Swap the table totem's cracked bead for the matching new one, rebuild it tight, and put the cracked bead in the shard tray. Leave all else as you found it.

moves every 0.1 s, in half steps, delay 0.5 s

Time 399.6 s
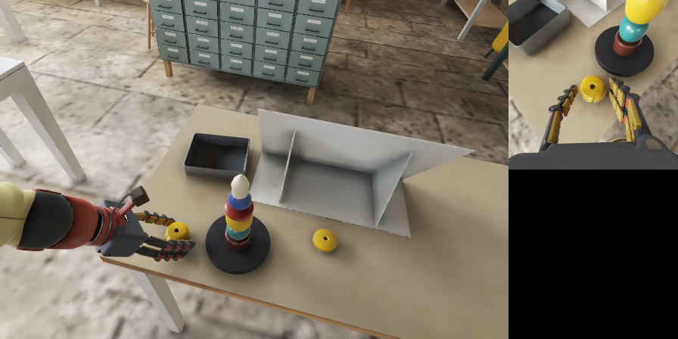C548 R463642323549580536559500419069e404500243

hold
hold
hold
hold
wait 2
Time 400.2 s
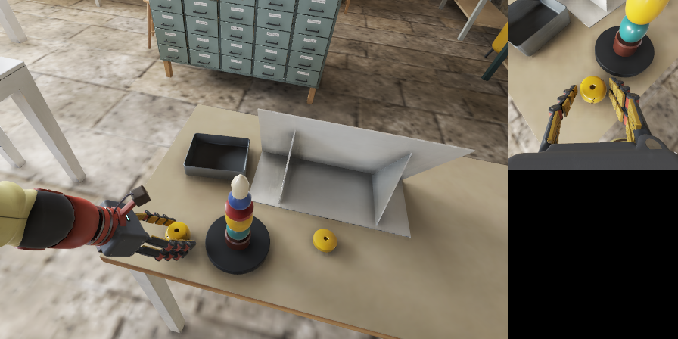C548 R463642323549580535559500419065e405501243

R500490497
R500474497
R502456507
R506444525
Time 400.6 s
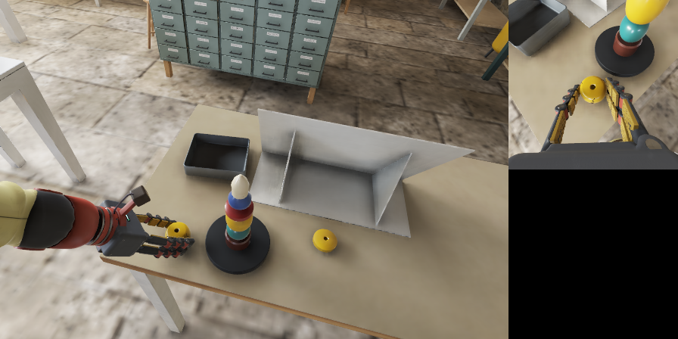C548 R463642323549580535559500419054e405501243

R513448551500498500500
R521458577
R525470591500496500500
R528476598501496498500
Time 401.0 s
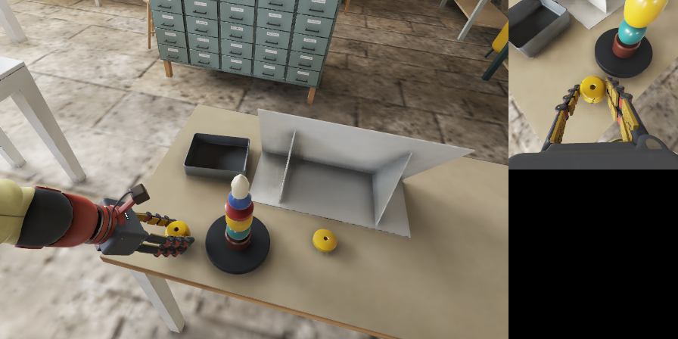C548 R464638323549580536559500419054e404497242

R528476598501496498500
R526474597501496498500
R525474598503496500500
R525478598503496500500
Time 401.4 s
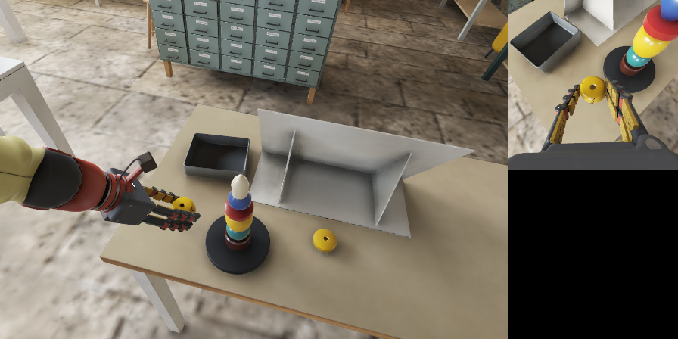C548 R467631335548580536560500420053e407492248

R526478599501496498500
R526478599501496498500
R524480595503496500500
R522488588503496500500
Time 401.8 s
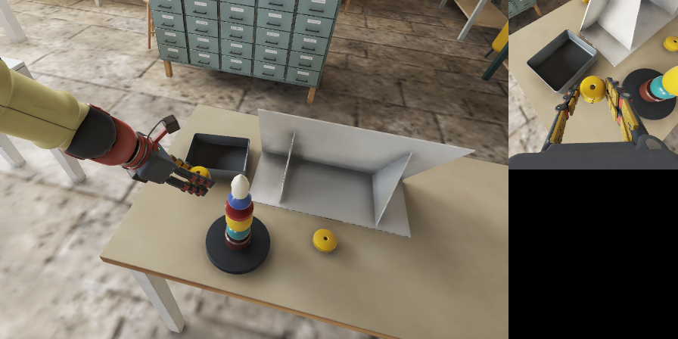C548 R474627358547580537562500421053e413493266

R519502570503496500500
R511514541502496497500
R503518515502496497500
R499508502
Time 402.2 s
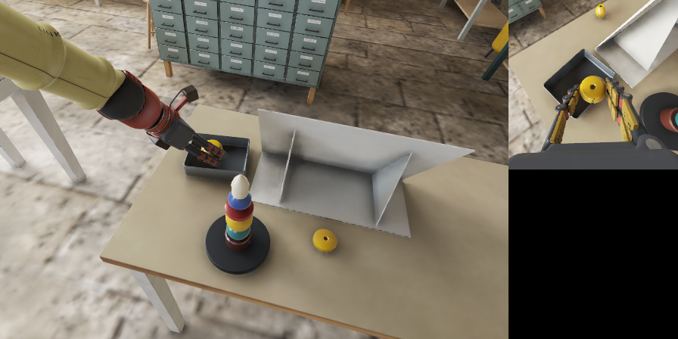C548 R479625377546580538563499423053e416497275

hold
hold
hold
hold
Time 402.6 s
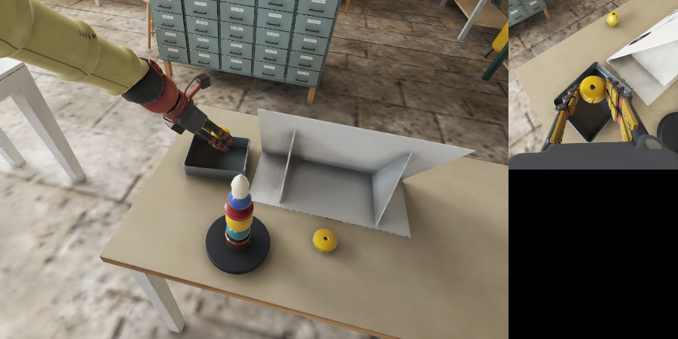C548 R483628389546580539566500425053e419506284

hold
hold
R497494495
hold
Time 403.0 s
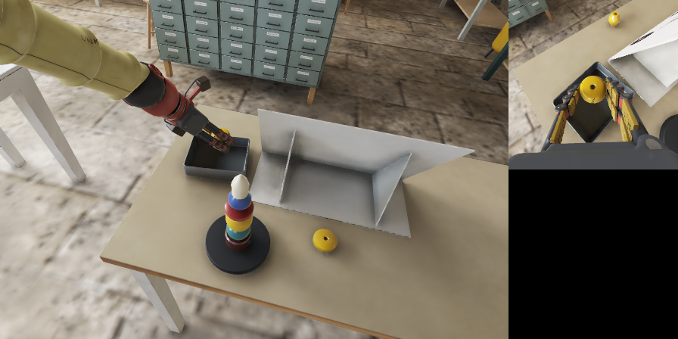C548 R483628389546579540566500425053e419507284

hold
hold
R497514498
R497536498
R497552498
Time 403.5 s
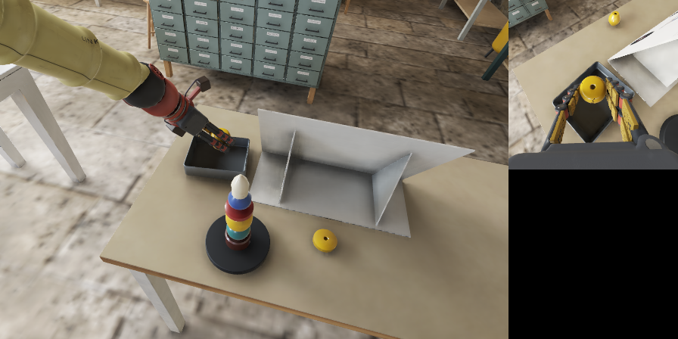C548 R483628389546579540566500425053e419507284

R498550499
R498534499
R497522495
R498504496
hold
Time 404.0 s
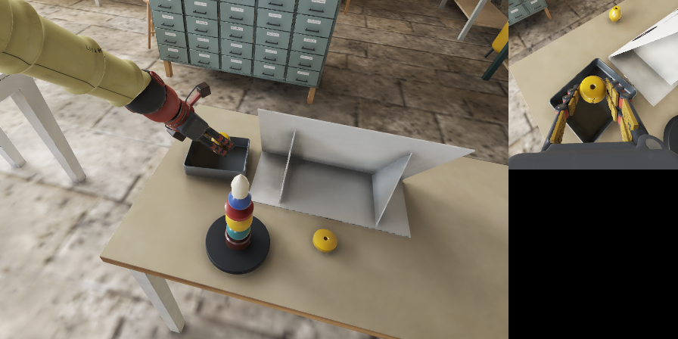C548 R483635389546580540566500425053e420512285

hold
R497496498500500500515
hold
hold
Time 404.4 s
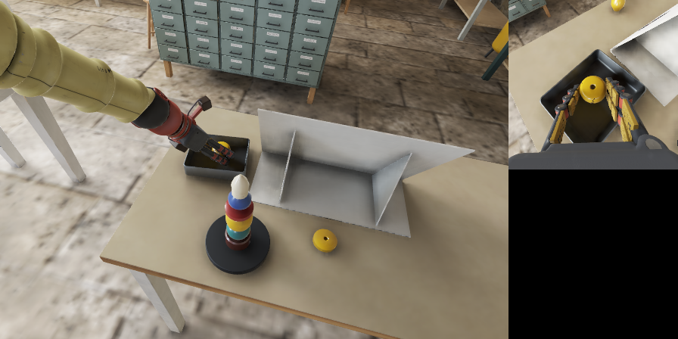C548 R483641389546579540566500425053e420516286

hold
hold
hold
hold
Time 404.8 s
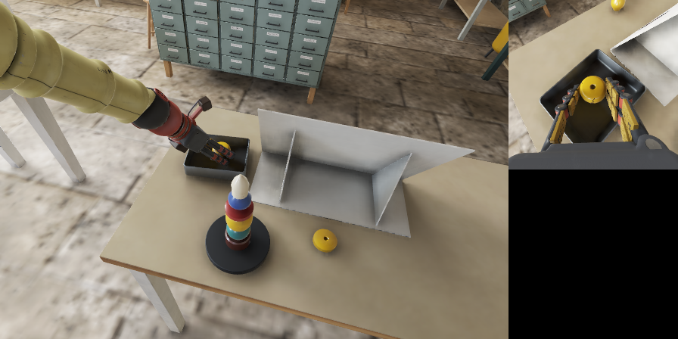C548 R483641389546580540566500425053e420516287

hold
R498488496
R498472496
R498448496
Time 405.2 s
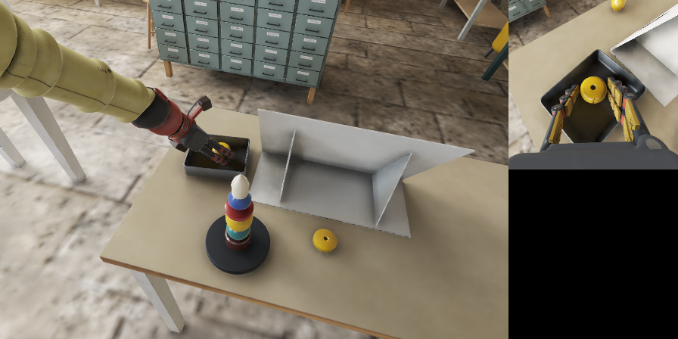C548 R483641389546580540566500425069e420516287

R498432496
R493424487
R485420473
R478418457
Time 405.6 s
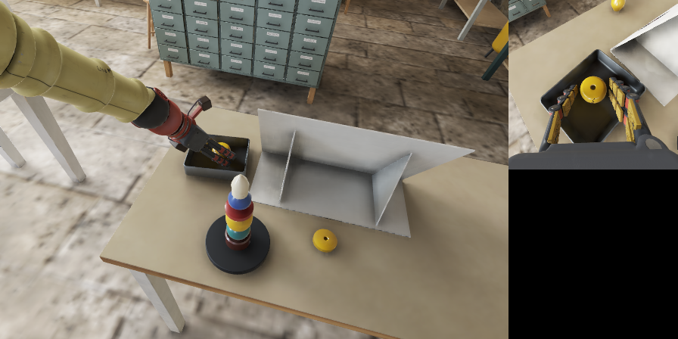C548 R483639389546580540566500425069e420515286

R473420446
R474432449
R480450461
R488470476
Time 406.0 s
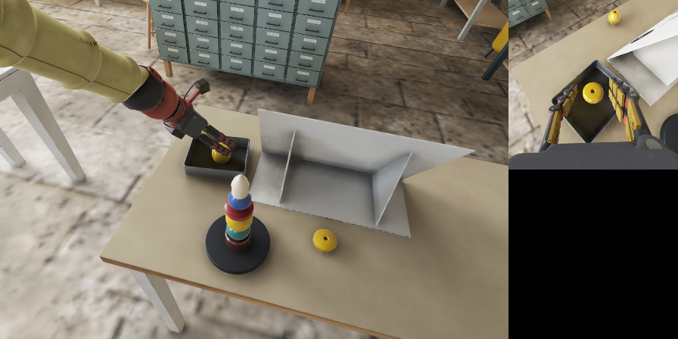C548 R482627388546579540566500425069e419507284

R494488488
hold
hold
hold
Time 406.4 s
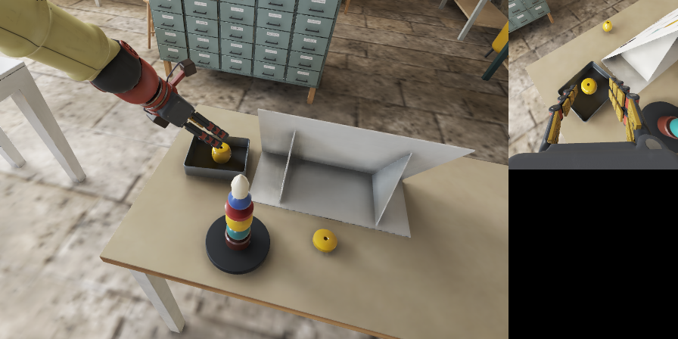C548 R477611378546579541566500425069e414489273

hold
hold
hold
hold
